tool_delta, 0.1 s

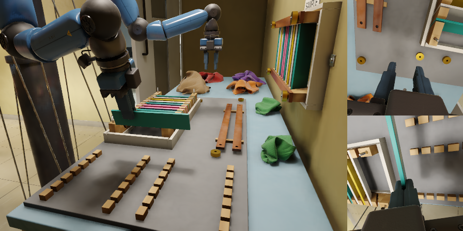R -116 174 541, 10 95 30, -26 32 -91, 5. L 166 134 1063, 0 100 0, -96 0 28, 32. Base. Camera 328, -1 32 95, 100 3 0

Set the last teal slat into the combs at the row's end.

R463464499512500500495 L500500500 B500500500
